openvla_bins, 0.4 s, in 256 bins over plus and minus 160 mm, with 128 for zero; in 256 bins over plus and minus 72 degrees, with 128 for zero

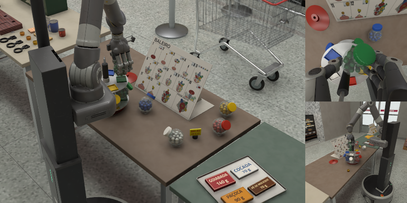R -171 -182 2422, 4 83 56, 53 45 -71, 70, tips 0 -49 176, 30 33 178, 0 44 178, -30 34 178. Base. Camera 1493, -1 -82 -58

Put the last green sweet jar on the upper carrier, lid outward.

130 134 131 128 128 128 93 128 128 128 128 128 128 128 128 128 128 128 128 128 128 128
